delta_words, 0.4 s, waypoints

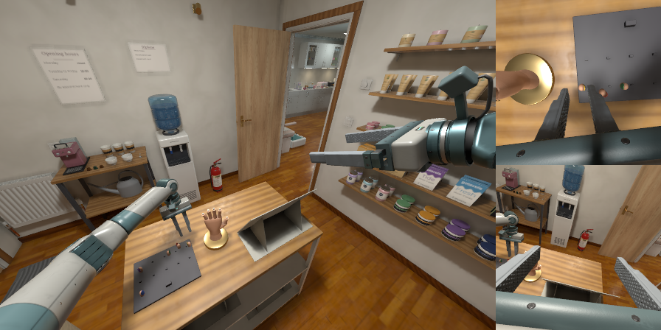R 211 170 367, -46 41 79, 83 -12 54, 128. L -314 712 537, 17 97 -15, -82 5 -56, 32. Base. Camera 840, 0 52 86, 100 0 0

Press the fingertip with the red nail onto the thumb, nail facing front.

R right 0 tipaway 0 L left 34 down 44 near 7 tipaway 10 cw 32 tipleft 5 B500500500
